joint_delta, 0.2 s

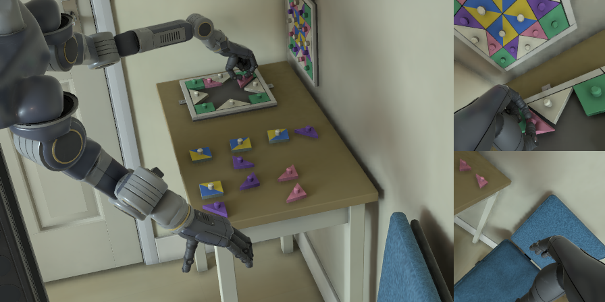R joints -36 36 91 133 -4 -112 -64, 342 -318 92, 0 0 -100, 100 0 0, 96, tips 15 -12 123, 21 106 124, 4 106 125, -13 107 122, -28 104 102. L joints 63 66 -72 48 62 -47 -4, 601 554 26, 4 1 -100, -96 -27 -4, 0, tips 18 -34 107, 19 -55 108, 6 -43 73, -10 -40 65, -22 -39 59. Torso joints 528. Base. Camera 226 -1346 1001, 13 83 -54, 97 -21 -9

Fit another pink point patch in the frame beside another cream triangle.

L494496499492493507508499t500499500i500501499m500500500r500501499l500500499 B500500500
